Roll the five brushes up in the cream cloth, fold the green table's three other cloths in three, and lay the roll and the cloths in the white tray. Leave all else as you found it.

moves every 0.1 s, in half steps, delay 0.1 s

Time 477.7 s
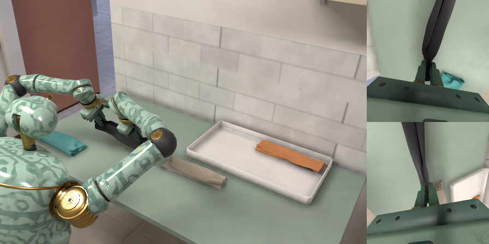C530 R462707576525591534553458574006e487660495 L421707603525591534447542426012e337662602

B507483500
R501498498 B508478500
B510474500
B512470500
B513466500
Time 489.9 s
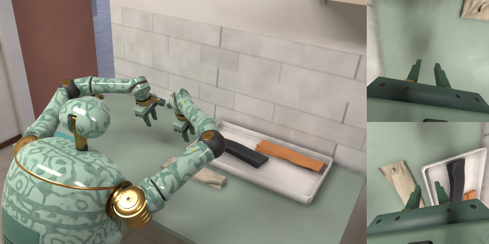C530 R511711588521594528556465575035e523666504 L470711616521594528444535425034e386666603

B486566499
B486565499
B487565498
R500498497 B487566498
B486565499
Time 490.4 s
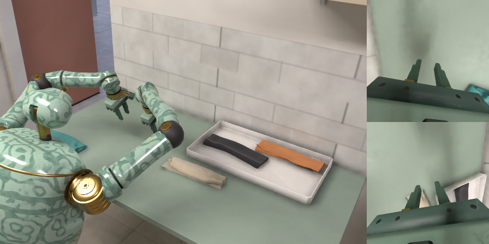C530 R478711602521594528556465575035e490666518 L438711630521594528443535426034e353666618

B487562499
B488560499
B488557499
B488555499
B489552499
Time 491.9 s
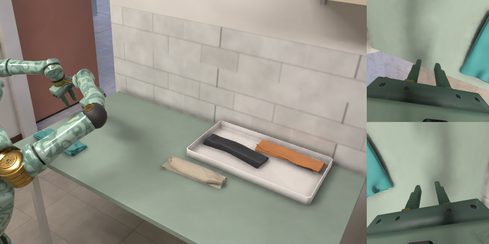C530 R412711631521594528557465575035e424666547 L372711660522594528443535426034e288666649

hold
R498498496 L498498496500500500503
R486498485499500502500 L488498483499500502500
R470500470496500502503 L476500465496498502500
R455502454494498505500 L463502445494498505500
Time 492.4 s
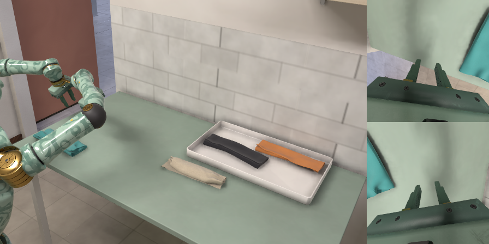C530 R411711630521594527557466575035e424665546 L371711659521594527443535426037e287665649

R446504442492498507500 L455504434492498507503
R442508437490498507500 L453506430490498507500
R442510437490500507504 L451510428490498507500
R443514440490500507500 L451516431490500507500
R445518439490498507500 L453520432490498507504
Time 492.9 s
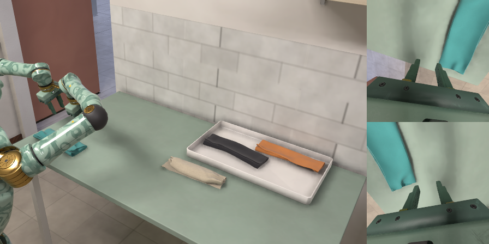C530 R397713616516596521558474577042e426664542 L360713642516596521442526423040e280664650

R452524447492498507500 L458524439492498507500
R461530456492500507500 L464528451492500507500
R467540460494500505500 L470540460494500505500
R474546468495500504500 L475548466495500504500
R484542478 L485542476
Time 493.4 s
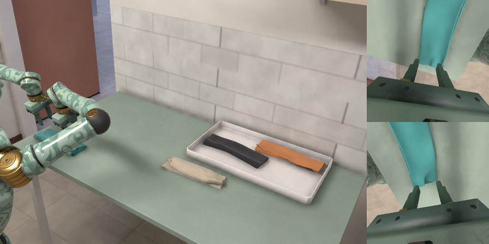C530 R385721602510598515558482579042e428668540 L349721627511598515442518421044e278667652

R492530487496500502500 L492530487
R496516492 L495516494499500502500
R497504498500500500500
hold
hold
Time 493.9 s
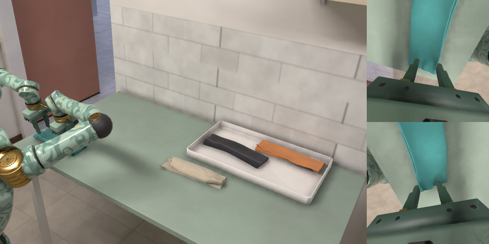C530 R383728599509599513559484580042e430672541 L347728624509599513442516420044e278671653

hold
hold
R498500499
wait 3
R492506497 L492508497500498500500
R488516496501502498500 L486518495501496498500
R485526496 L484526495501496498500
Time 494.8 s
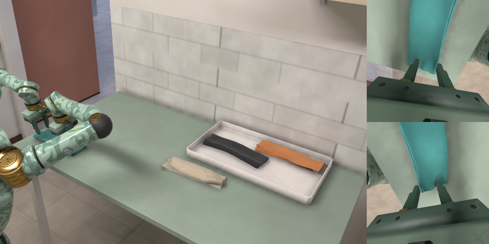C530 R382729599509599513559484579042e429672541 L346730624509599513442516420044e278671653

R486530495503502500500 L485532494501496498500
R492530497 L491532496
R497528498 L495526496
R498520499 L498518499
R500510500e499500502 L501510498
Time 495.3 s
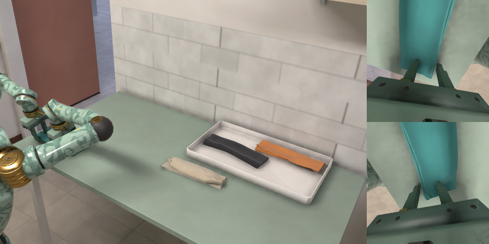C530 R380738598510599514560483578042e430677544 L343737623510599514444517419044e277676655

hold
hold
L498498499
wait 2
R500500497 L500500500
R500502497 L500502500
R500504500 L500504500
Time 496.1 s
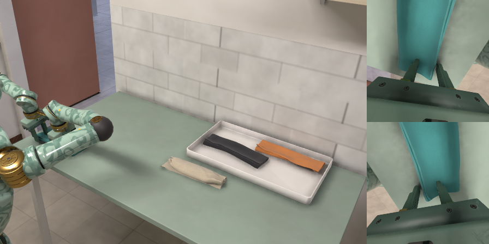C530 R380738598510599514560483578042e430677544 L343738623510599514444517419044e277677655

hold
R500502500 L498502499
R500502500 L498502499
hold
R500502500500500500496 L500500500500500500494
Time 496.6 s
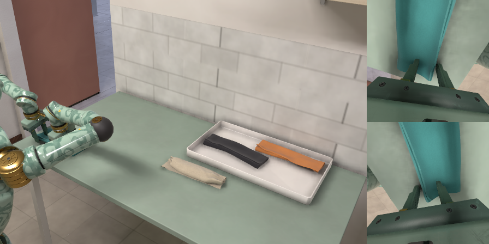C530 R380739599510598514560483578042e430677544 L343739623510599514444517419044e277677655

L502500501
R502500501500500500495 L502502504
R502500504 L502502504500500500494
R502502504500500500494 L502500504
R502502504 L503500502500500500495
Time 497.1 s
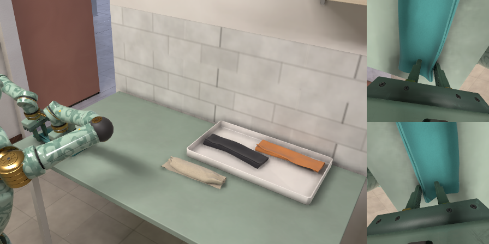C530 R380739599510598514560483578033e430677544 L344739624510598514444517419032e277677655

R502502504500500500494 L505502504
R504502505 L504502505500500500494
R504502505500500500494 L502500504
L502502504500500500494
R503502502500500500494 L504502505
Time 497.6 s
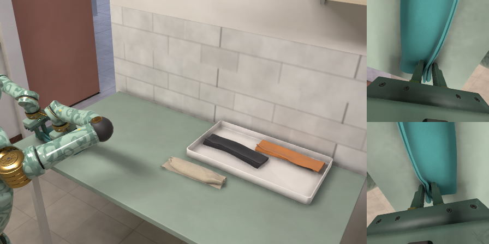C530 R381739600510598514559482578018e430677544 L345739625510598514444517419022e277677655

R504502505 L504502505500500500494
R505502506498500499495 L504502505
R505502504 L504502505500500500496
R505502504500500500496 L502502504
R504502505 L502502504500500500496
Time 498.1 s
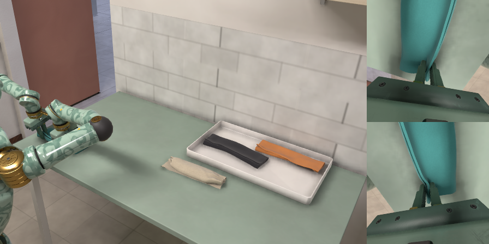C530 R382739601511598514559483579012e429677545 L346739626510598514444517419012e277677655

R504504505 L504504505
R503504502 L502504504
R502502501500502500497 L500502503
R502502501500502500504 L499502502502500501497
hold
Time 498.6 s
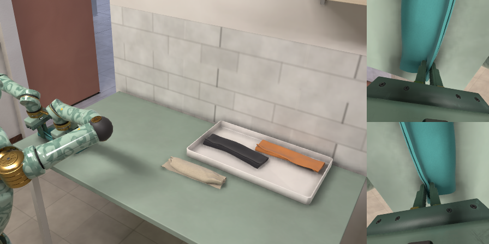C530 R382739602510598514560482578010e429677544 L346739626510598514444517419010e277677655

R501504498500500500504 L500504500499500502497
hold
hold
R502494501 L500496503503500500500
R504484505 L504484505
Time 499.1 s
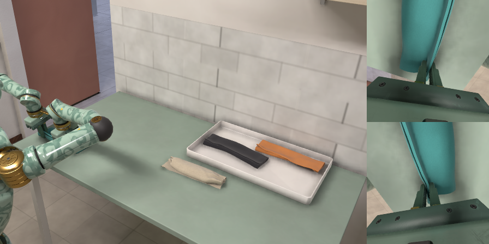C530 R382738602510598514560482578009e429677544 L346739626510599514444517419009e278677655

R506472509501500498504 L507472508504500498500
R507464510504500495500 L507462510505500496497
R509458512506500495504 L509456512506500495500
R511458516508498493500 L511458516508500496500
R514462518508498493500 L514462518509500494500
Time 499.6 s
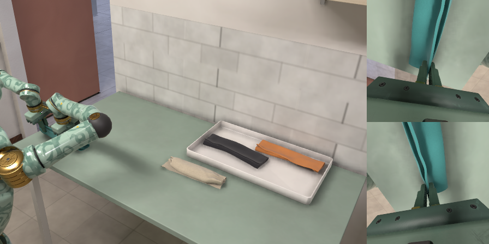C530 R384731605513598517559479578007e428673544 L348731629513598518445522419007e277672654

R514462521509498492500 L514462521510502493500
R516462522510498493500 L514462521510502493500
R516464522510498493500 L516462522510502493500
R518464523509500494500 L518464523509502494500
R516466522508500493500 L518464523509502494500
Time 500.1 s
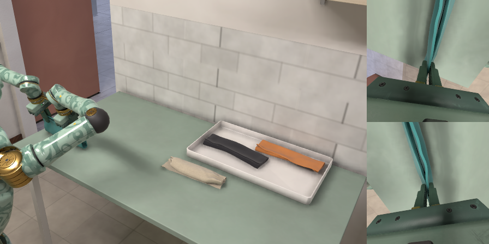C530 R388720610518595525556470577007e427667542 L352721635518595526445531422007e276667652

R518466523508500493500 L518464523506500495500
R518466523506500495500 L518466523506500495500
R516466525506500495500 L516468525506502495500
R516468525506500495500 L516468525506502495500
R518470526505500496500 L518466526506500495500
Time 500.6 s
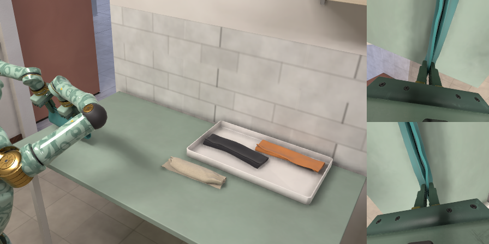C530 R393711617523593530555463575007e425663542 L357712641522592531446538425007e276663650

R519472524505500496500 L519470524505500496500
R516476519505500496500 L516478519504502498500
R510484513 L509484514
R505492506 L504490505
L500496500
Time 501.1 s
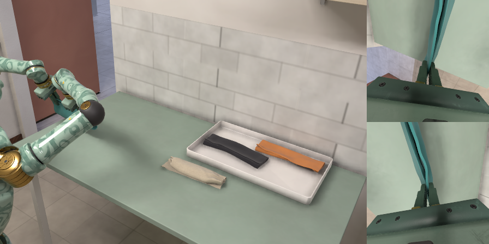C530 R397705623525591533554459574007e423660543 L361705647525591534446542427007e278660648

R498498499
hold
L500498500501500498500
hold
hold
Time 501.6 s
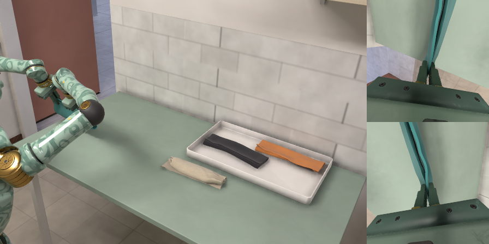C530 R397705623525591533554459573007e423660543 L362704648525591534446542427007e278660648

hold
hold
hold
hold
hold
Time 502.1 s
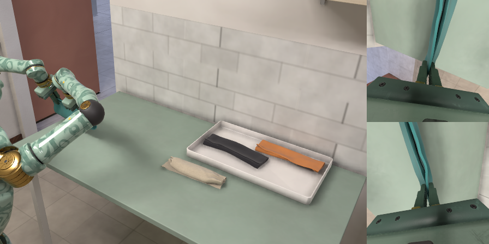C530 R397705623525591533554459573007e423660543 L362704648525591534446542427007e278660648

B500498500
B501494500
B502489500
B502484500
B503479500
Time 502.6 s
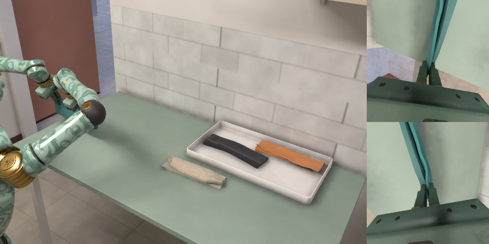C530 R400705622525591533554459573007e425660542 L364704647525591534446542427007e280660647

B504474500
B504469500
B505465500
B506461500
B506456500
